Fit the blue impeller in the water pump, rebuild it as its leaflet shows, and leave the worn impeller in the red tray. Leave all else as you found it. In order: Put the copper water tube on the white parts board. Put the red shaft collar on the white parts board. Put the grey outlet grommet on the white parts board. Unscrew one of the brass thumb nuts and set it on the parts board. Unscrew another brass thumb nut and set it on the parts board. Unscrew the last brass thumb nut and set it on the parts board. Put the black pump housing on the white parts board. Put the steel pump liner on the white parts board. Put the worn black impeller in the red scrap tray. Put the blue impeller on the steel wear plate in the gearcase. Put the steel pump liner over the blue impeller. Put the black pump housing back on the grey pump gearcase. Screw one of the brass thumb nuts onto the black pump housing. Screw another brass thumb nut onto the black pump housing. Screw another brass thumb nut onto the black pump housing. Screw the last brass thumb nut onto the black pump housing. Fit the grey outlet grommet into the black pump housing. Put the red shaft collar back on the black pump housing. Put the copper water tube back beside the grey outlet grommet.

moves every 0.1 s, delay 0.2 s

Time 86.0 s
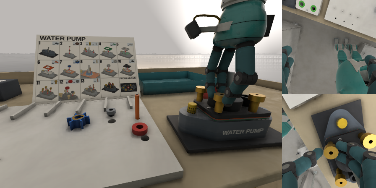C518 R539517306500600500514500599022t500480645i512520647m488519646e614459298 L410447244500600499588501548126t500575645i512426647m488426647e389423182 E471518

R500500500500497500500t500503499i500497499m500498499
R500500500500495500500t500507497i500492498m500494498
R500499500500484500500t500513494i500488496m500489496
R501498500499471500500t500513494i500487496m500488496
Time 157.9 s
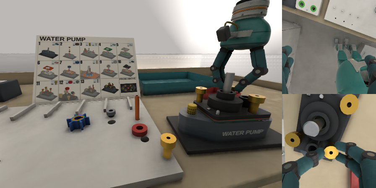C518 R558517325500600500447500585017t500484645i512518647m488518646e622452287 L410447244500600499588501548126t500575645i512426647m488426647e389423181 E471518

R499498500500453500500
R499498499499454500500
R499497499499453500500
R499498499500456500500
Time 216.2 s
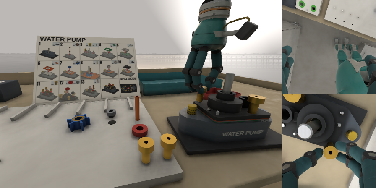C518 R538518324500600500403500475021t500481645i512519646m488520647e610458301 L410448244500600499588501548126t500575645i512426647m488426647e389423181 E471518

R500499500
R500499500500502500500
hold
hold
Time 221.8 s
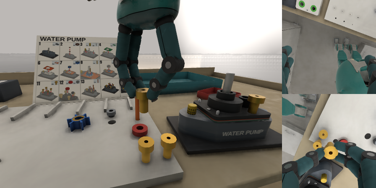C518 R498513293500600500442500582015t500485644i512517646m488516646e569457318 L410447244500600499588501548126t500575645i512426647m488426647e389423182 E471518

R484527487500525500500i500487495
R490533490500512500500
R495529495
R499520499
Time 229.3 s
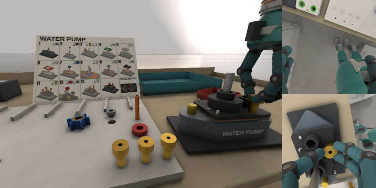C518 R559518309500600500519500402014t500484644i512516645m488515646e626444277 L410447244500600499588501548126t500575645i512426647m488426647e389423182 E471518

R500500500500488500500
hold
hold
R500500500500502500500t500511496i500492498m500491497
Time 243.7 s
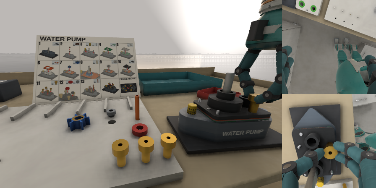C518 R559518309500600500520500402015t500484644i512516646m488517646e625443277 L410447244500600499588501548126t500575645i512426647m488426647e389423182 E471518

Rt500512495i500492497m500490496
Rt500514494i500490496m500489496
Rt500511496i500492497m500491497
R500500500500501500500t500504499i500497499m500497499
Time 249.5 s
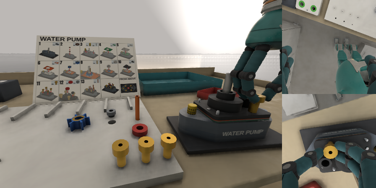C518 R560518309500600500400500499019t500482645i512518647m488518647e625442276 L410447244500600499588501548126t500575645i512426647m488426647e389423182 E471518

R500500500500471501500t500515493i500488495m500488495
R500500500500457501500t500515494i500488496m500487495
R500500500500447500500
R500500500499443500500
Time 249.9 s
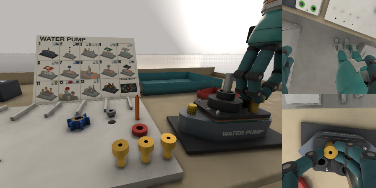C518 R560518309499600500410500457016t500484644i512517646m488517646e625442276 L410447244500600499588501548126t500575645i512426647m488426647e389423181 E471518

R499500500499442500500t500515494
R499500500500441500500
R500500500500441501500
R500500500499441501500
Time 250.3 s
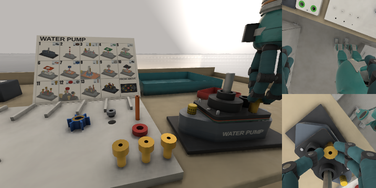C518 R560518309500600500465500406016t500483644i512516646m488517646e625443277 L410447244500600499588501548126t500575645i512426647m488426647e389423181 E471518

R500500499500446500500
R500500499500467500500
R500500500500488500500
R501500500
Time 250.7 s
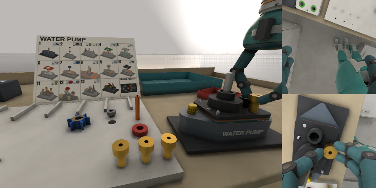C518 R559518309500600500546500411016t500483644i512516646m488517646e625443277 L410447244500600499588501548126t500575645i512426647m488426647e389423182 E471518

hold
Rt500512496i500492498m500491497
R501500500500501500500t500504499i500497499m500497499
R501500500500505500500t500499500i500501500m500501500
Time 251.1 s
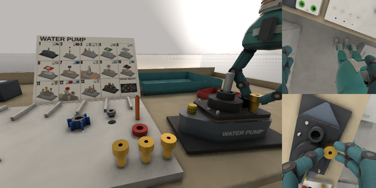C518 R559518309500600500548500412016t500483644i512516646m488517646e625443277 L410447244500600499588501548126t500575645i512426647m488426647e389423182 E471518

R501500500500517500500t500498500i500502500m500502500
R501500500500531499500
R501500500500545499500
R500500500500554500500
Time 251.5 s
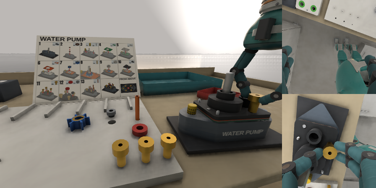C518 R560518309500600500531500405020t500481645i512517646m488519646e625443277 L410447244500600499588501548126t500575645i512426647m488426647e389423182 E471518

R500500500501557500500
R501500500501558499500
R501500499500559499500
R501500499500559500500
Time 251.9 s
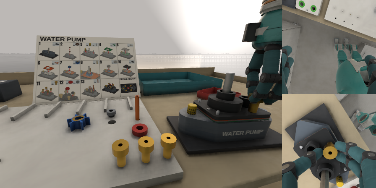C518 R560518309500600500453500412021t500481645i512518646m488519646e625442277 L410447244500600499588501548126t500575645i512426647m488426647e389423182 E471518

R500500499501559500500
R500500499500554500500
R501500500500533500500
R500500500500512500500i500501500
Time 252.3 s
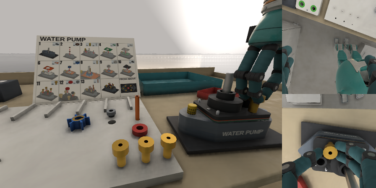C518 R560518308500600500400500490021t500481645i512518646m488520646e625441276 L410447244500600499588501548126t500575645i512426647m488426647e389423182 E471518

hold
hold
R500500501500498500500t500503500i500497500m500496500
R500500501500497500500t500501500i500499500m500498500
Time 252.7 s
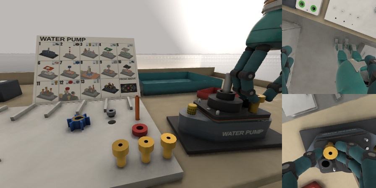C518 R560518308500600500400500501022t500481645i512519646m488520646e625441276 L410447244500600499588501548126t500575645i512426647m488426647e389423182 E471518

R500500500500497500500t500506498i500495498m500495498
R500500500500495500500t500511496i500491497m500492497
R500500501500484500500t500513495i500490497m500491497
R500499501500471500500t500510497
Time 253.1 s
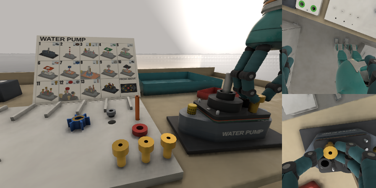C518 R560518309500600500400500495017t500483644i512517646m488517646e625442276 L410447244500600499588501548126t500575645i512426647m488426647e389423182 E471518

R500499501500458500500i500492498
R500499501500447500500
R499500501500442500500t500510496
R499500501499442501500t500512495i500490497m500490497
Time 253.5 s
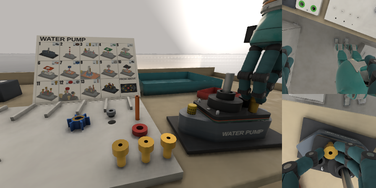C518 R560518309500600500421500439016t500484645i512517646m488517646e625442276 L410447244500600499588501548126t500575645i512426647m488426647e389423182 E471518

R499500500499441501500t500513494i500489496m500489496
R499500500500441500500t500514494i500488496m500488496
R499500499500442500500
R499500499499446500500i500489496
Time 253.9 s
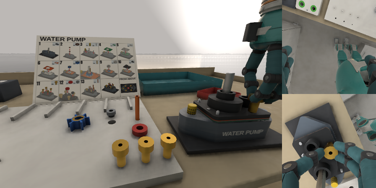C518 R559518309500600500498500400015t500484644i512516646m488516646e625442277 L410447244500600499588501548126t500575645i512426647m488426647e389423182 E471518

R500500499499466500500
R500500500500488500500
Rt500512495i500491497m500490497
Rt500511496i500492497m500491497
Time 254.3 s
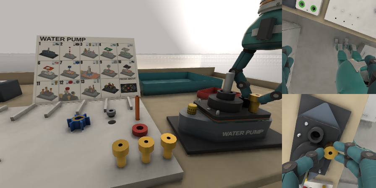C518 R559518309500600500548500412015t500484645i512516646m488516646e625443278 L410447244500600499588501548126t500575645i512426647m488426647e389423181 E471518

Rt500507497i500495498m500494498
R501500499500501500500t500502499i500498499m500498499
R501500500500505500500t500499500i500501500m500501500
R501500500500517500500t500499500i500502500m500502500
R501500500500531500500t500498500i500503500m500502500
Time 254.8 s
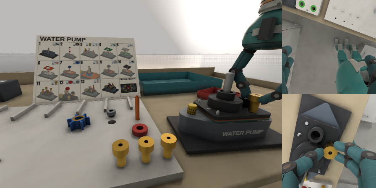C518 R559518309500600500545500411017t500482645i512517646m488517646e625443277 L410447244500600499588501548126t500575645i512426647m488426647e389423182 E471518

R501500500500544500500i500502500
R501500500501554500500m500501500
R501500500501558499500
R501500500500558499500
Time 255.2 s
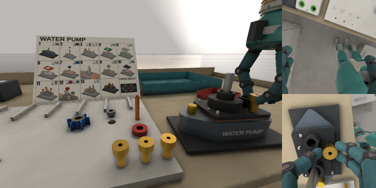C518 R560518309500600500484500401022t500480645i512519646m488520647e625442277 L410447244500600499588501548126t500575645i512426647m488426647e389423182 E471518

R500500500500558500500
R500500499501559500500
R501500499501559499500
R501500499500555499500t500499500
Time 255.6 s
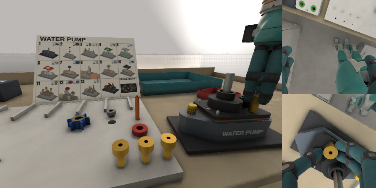C518 R560518309500600500413500450022t500480645i512519646m488520647e625441276 L410447244500600499588501548126t500575645i512426647m488426647e389423182 E471518

R500500500500533500500
R500500500500512500500
hold
hold
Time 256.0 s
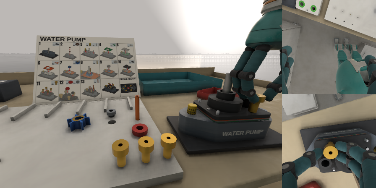C518 R560518309500600500400500500023t500480645i512519646m488520647e625441276 L410447244500600499588501548126t500575645i512426647m488426647e389423182 E471518

R500500500500498500500t500503500i500497500
Rt500504500i500496500
R500500500500497501500
R500500500500494501500t500501499i500499499m500497499
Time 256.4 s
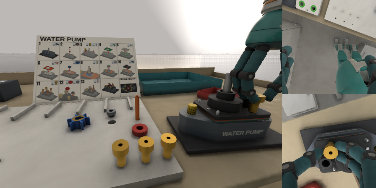C518 R560518309500600500400500500020t500482645i512518646m488520647e625441276 L410447244500600499588501548126t500575645i512426647m488426647e389423182 E471518

R500500500500484500500t500506497i500495498m500493498
R500500501500471500500t500512495i500490496m500489496
R500499501500457500500t500509497i500492498m500492498
R499499501500447500500t500509497m500492498
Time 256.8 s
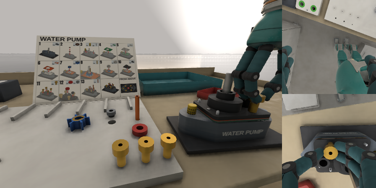C518 R560518309500600500403500474017t500483644i512517646m488518646e625441276 L410447244500600499588501548126t500575645i512426647m488426647e389423182 E471518

R499499501500443501500t500510496i500492497m500491497
R499499501500441501500t500512495i500491497m500490497
R499500501500441500500t500514494i500490496m500489496
R499500500499442500500i500489496m500488496
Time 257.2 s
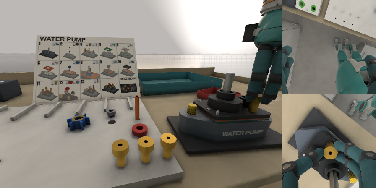C518 R560518309500600500455500411017t500483644i512516646m488518646e625441276 L410447244500600499588501548126t500575645i512426647m488426647e389423181 E471518

R499499500499442500500t500515494
R499499499500446501500
R499500499500466501500
Rt500512496i500491497m500489497
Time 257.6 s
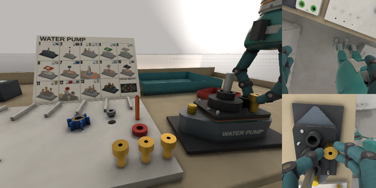C518 R559518309500600500530500405016t500484644i512516646m488518646e625442277 L410447244500600499588501548126t500575645i512426647m488426647e389423181 E471518

Rt500510497i500493498m500492498
hold
Rt500508497i500495498m500494498
R500500500500501500500t500503499i500498499m500498499
R500500500500504500500t500499500i500501500m500501500
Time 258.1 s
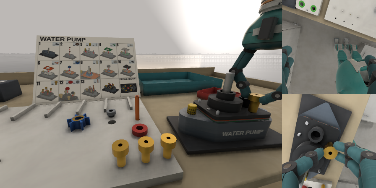C518 R559518309500600500548500412017t500483645i512516646m488518647e625442277 L410447244500600499588501548126t500575645i512426647m488426647e389423181 E471518

R500500500500517499500t500498500i500502500m500502500
R501500500500531499500
R501500500500544500500
R501500500501554500500
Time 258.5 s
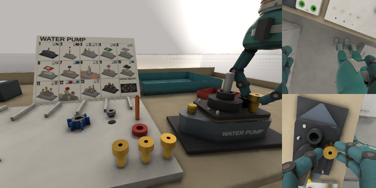C518 R559518309500600500524500403021t500481645i512518646m488520647e625442277 L410447244500600499588501548126t500575645i512426647m488426647e389423182 E471518

R501500500501558499500
R501500499500558499500e501502500
R501500499500558500500
R500500500501558500500t500499500i500501500
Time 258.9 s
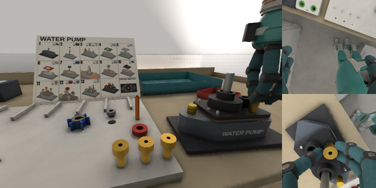C518 R560518309500600500452500412021t500481645i512518646m488520647e625441276 L410447244500600499588501548126t500575645i512426647m488426647e389423182 E471518

R501500499500559499500
R500500499500554500500
R500500500500534500500
R500500500500512500500
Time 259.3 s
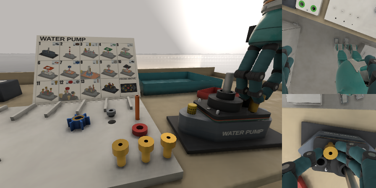C518 R560518309500600500401500490023t500480645i512519646m488520647e625441276 L410447244500600499588501548126t500575645i512426647m488426647e389423182 E471518

hold
hold
R500500500500499500500t500503500i500497500m500496500
R500499500500498500500t500504500i500496500m500495500
R500499500500497500500
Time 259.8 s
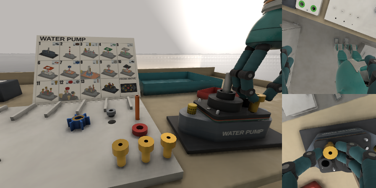C518 R560517309500600500400500500023t500480645i512519646m488520647e625440276 L410447244500600499588501548126t500575645i512426647m488426647e389423182 E471518

R500500500500495500500t500503499i500497499m500497499
R500500500500484500500t500509496i500493497m500493497
R500500501500471500500t500514494i500489496m500490496
R500500501500457500500
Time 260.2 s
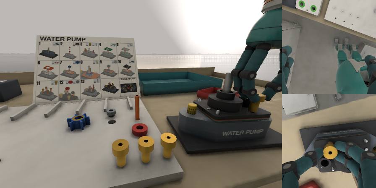C518 R560517309500600500400500496019t500482645i512518647m488517647e625440276 L410447244500600499588501548126t500575645i512426647m488426647e389423182 E471518

R500500501500447500500t500511496i500492498
R500500501499442500500t500511496i500491498m500490497
R499499501499442500500t500513495i500490497m500489496
R499500500500441501500t500515494i500488496m500488496
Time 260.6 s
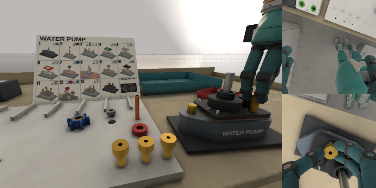C518 R560517309500600500421500439015t500484644i512516646m488516646e625441276 L410447244500600499588501548126t500575645i512426647m488426647e389423182 E471518

R499500500500441501500
R499500499500442500500
R499500499499446500500
R500500499499466500500
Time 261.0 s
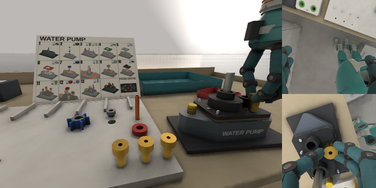C518 R559517309500600500509500400015t500484645i512516646m488516646e625442277 L410447244500600499588501548126t500575645i512426647m488426647e389423182 E471518

R500500500500488500500
hold
hold
R501500500500501500500t500511496i500492497m500491497
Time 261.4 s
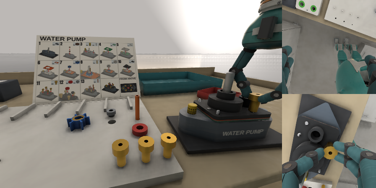C518 R559517309500600500548500412014t500484645i512516646m488516646e625442277 L410447244500600499588501548126t500575645i512426647m488426647e389423182 E471518

R501500500500504500500t500504499i500497499m500497499
R501500500500517500500t500499500i500501500m500501500
R501500500500531500500t500498500i500502500m500502500
R501500500500545500500t500498500i500503500m500503500
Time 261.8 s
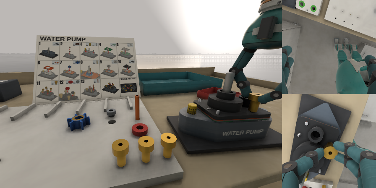C518 R559517309500600500543500410016t500483645i512516646m488516647e625442277 L410447244500600499588501548126t500575645i512426647m488426647e389423182 E471518

R501500500501554500500
R501500500501557499500
R501500500500559499500
R500500500500558500500e501502500
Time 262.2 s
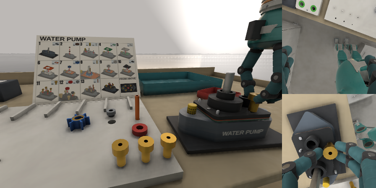C518 R560517309500600500473500404022t500481645i512519646m488520647e625441276 L410447244500600499588501548126t500575645i512426647m488426647e389423182 E471518

R500500499501558500500t500499500
R500500499501558499500
R501500499500555499500t500499500i500501500
R500500499500534500500t500499500
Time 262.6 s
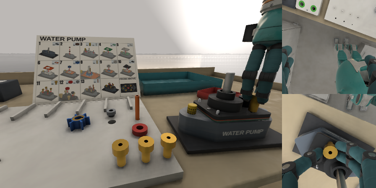C518 R560517309500600500408500461022t500480645i512519646m488520647e625441276 L410447244500600499588501548126t500575645i512426647m488426647e389423182 E471518

R500500500
Rt500499500
Rm500501500
Rt500504500i500496500m500496500
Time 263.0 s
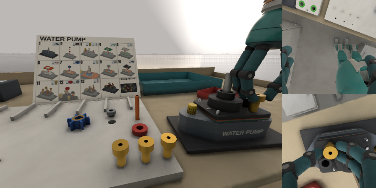C518 R560517308500600500400500501023t500479645i512520646m488520647e625441276 L410447244500600499588501548126t500575645i512426647m488426647e389423182 E471518

Rm500495500
R500500500500498500500t500504500i500496500
R500500500500497500500t500503499i500498499m500497499
R501500500500495500500t500509496i500493497m500492497
R501499500500484500500t500515493i500489496m500488495
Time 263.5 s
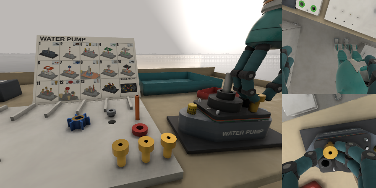C518 R560517309500600500400500499019t500482646i512518647m488518647e625441276 L410447244500600499588501548126t500575645i512426647m488426647e389423182 E471518

R500498500500471500500i500488496m500488495
R500497501500457500500t500515494i500487496m500486495
R500497501500447501500i500487495
R499497501499443501500
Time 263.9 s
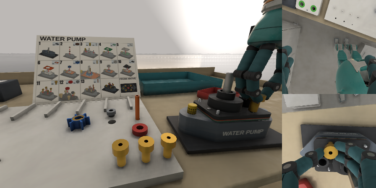C518 R560517309500600500403500475017t500483645i512517646m488517647e625441276 L410447244500600499588501548126t500575645i512426647m488426647e389423182 E471518

R499497500499442500500
R499497500500441500500
R499497500500441501500
R499497500500442501500
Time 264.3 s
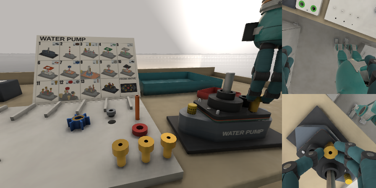C518 R560517309500600500454500411016t500483645i512517646m488517647e625441276 L410447244500600499588501548126t500575645i512426647m488426647e389423182 E471518

R500497499500446500500
R500498499500466500500
hold
hold
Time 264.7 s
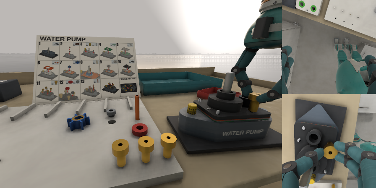C518 R559517309500600500544500410016t500483645i512516646m488516647e625442277 L410447244500600499588501548126t500575645i512426647m488426647e389423182 E471518

hold
R500499500500501500500t500508497i500494498m500494498
R500501500500504500500t500500501i500500501m500499500
R501501500500517500500t500498500i500501500m500501500
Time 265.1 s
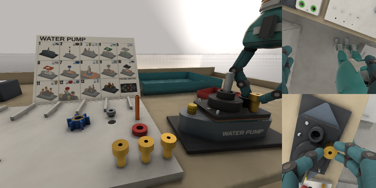C518 R559517309500600500548500412016t500483645i512516646m488516647e625442277 L410447244500600499588501548126t500575645i512426647m488426647e389423181 E471518

R501501500500531500500t500497500i500503500m500503500
R501501500500544499500
R501500500500554499500i500501500
R501500500500558500500
